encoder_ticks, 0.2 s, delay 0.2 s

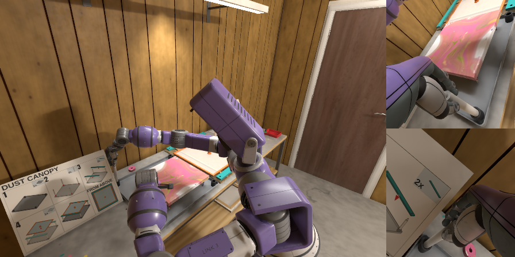R joints 108 32 -71 45 49 -70 49, 722 -352 1019, 1 2 -100, 82 -57 0, 8, tips 16 34 124, 24 53 125, 6 61 125, -10 43 56. L joints 99 26 -71 108 83 -70 -7, 428 -62 1019, 2 3 -100, -10 99 3, 10, tips 15 -33 124, 23 -58 125, 6 -58 125, -10 -43 56. Torso joints 446. Base. Camera 280 571 1644, -1 -92 -40, -100 1 1
3272,2414,1239,2559,2605,1249,2609,8,16,34,124,24,53,125,6,61,125,-10,43,56,3177,2343,1239,3275,2996,1248,1973,10,15,-33,124,23,-58,125,6,-58,125,-10,-43,56,446,0,0,2048

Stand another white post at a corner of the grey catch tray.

3250,2412,1240,2555,2597,1269,2616,0,15,41,122,23,52,125,6,53,122,-10,43,56,3155,2345,1227,3274,2974,1264,1965,0,16,-44,121,23,-51,123,6,-53,123,-10,-43,56,446,0,0,2048
